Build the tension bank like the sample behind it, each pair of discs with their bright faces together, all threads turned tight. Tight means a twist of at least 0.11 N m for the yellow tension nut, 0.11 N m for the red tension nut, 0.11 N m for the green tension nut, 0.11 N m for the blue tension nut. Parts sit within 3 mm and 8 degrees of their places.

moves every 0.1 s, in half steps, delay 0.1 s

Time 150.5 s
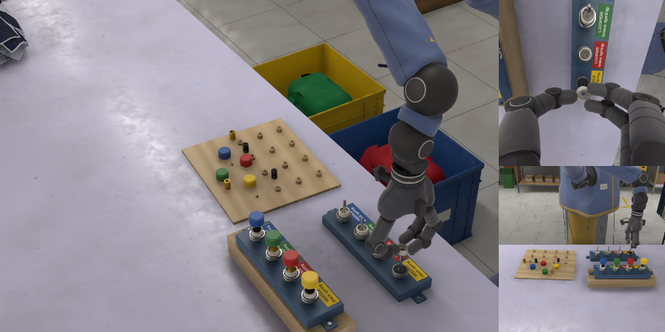C539 R562782534500600500587500550012t500482658i515518660m485515660e538651633

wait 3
R504500501
R504506501
R502508500
R502506500
R504504501
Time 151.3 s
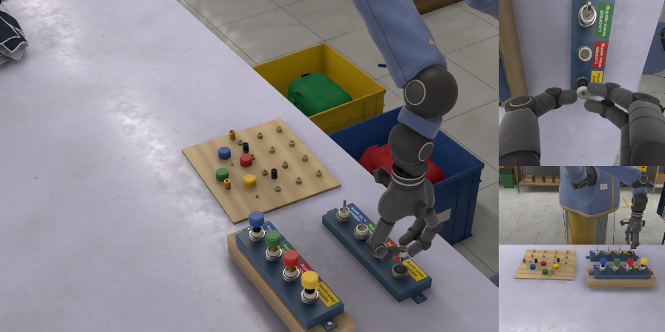C539 R562784534500600500587500550012t500482658i515518660m485515660e538652633

R504506501
R502514500
R502524500
R502532500
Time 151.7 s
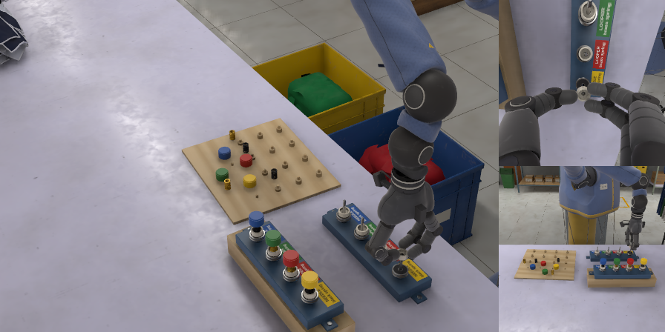C539 R562788534500600500587500550012t500482658i515518660m485515660e537653631

R504532503t500501500m500499499
R504524503t500501500i500499500
R504514503t500499500i500501500m500501500
R502504500t500498500i500503500m500503500
